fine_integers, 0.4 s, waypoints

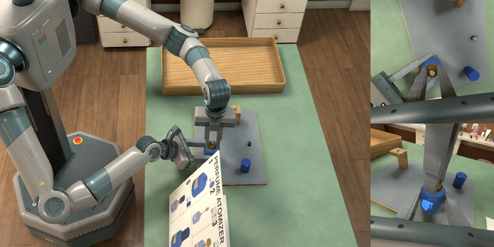R 705 -9 46, 67 58 -47, 66 -75 0, 55. L 702 -11 98, 0 0 -100, 95 33 0, 26. Base. Camera 946 -913 1342, -23 59 -77, 93 37 1
70497,-929,4607,-22672,-8468,-13620,5489,70192,-1101,9797,-18240,-25557,19,2578,0,0,0

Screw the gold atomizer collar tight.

70540,-956,4492,-22694,-8456,-13591,4493,70213,-1094,9777,-27967,-14210,8,1695,-1,0,1
